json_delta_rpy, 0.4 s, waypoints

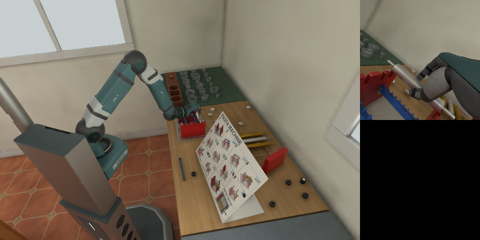R 579 -309 131, 53 -21 -82, 62 -57 54, 12, tips 15 27 124, 15 64 125, 6 45 63. Base. Camera -366 -614 865, 71 32 -62, 36 -93 -8

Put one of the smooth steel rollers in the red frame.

{"arm": {"position": {"x": 0.6, "y": 0.4, "z": -5.9}, "rotation": {"roll": -0.5, "pitch": -0.1, "yaw": 0.1}, "grip": 0.00, "thumb": {"thumb_x": 2.8, "thumb_y": 18.9, "thumb_z": -5.2}, "index": {"index_x": 2.3, "index_y": -18.3, "index_z": -6.8}, "middle": {"middle_x": 0.0, "middle_y": 0.1, "middle_z": 0.1}}, "base": {"forward": 0.1, "left": 0.0, "turn_left": 0.0}}
